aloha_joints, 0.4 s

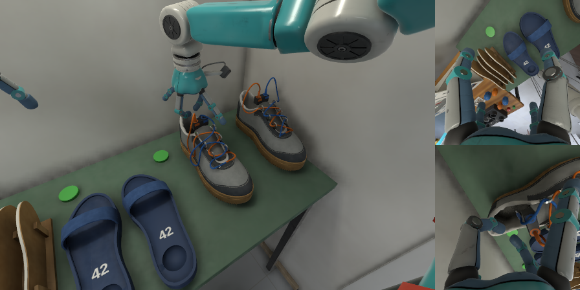R joints 47 22 -35 51 44 -83 -89, 550 -263 135, 0 0 -100, -35 94 0, 15, tips 0 -14 111, 96 0 108, 0 15 111, -96 0 108. L joints 74 30 -69 84 -101 89 -23, 479 88 312, 0 0 -100, 0 -100 0, 126, tips 0 73 123, 73 0 123, 0 -73 123, -73 0 123. Torso joints 665. Base. Head -36 44. Camera 142 -48 463, 58 -42 -70, -59 -81 0
[1.286, 0.524, -1.203, 1.473, -1.767, 1.557, -0.401, 1.00, 0.000, 0.073, 0.123, 0.073, 0.000, 0.123, 0.000, -0.073, 0.123, -0.073, 0.000, 0.123, 0.813, 0.388, -0.616, 0.885, 0.763, -1.450, -1.548, 0.12, 0.000, -0.014, 0.111, 0.096, 0.000, 0.108, 0.000, 0.015, 0.111, -0.096, 0.000, 0.108, 0.665, 0.000, 0.000, 0.000, -0.629, 0.775]

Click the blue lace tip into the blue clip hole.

[1.286, 0.525, -1.203, 1.473, -1.767, 1.557, -0.401, 1.00, 0.000, 0.073, 0.123, 0.073, 0.000, 0.123, 0.000, -0.073, 0.123, -0.073, 0.000, 0.123, 0.827, 0.384, -0.595, 0.878, 0.761, -1.490, -1.457, 0.12, 0.000, -0.014, 0.111, 0.096, 0.000, 0.109, 0.000, 0.015, 0.112, -0.096, 0.000, 0.109, 0.665, 0.000, 0.000, 0.000, -0.628, 0.776]
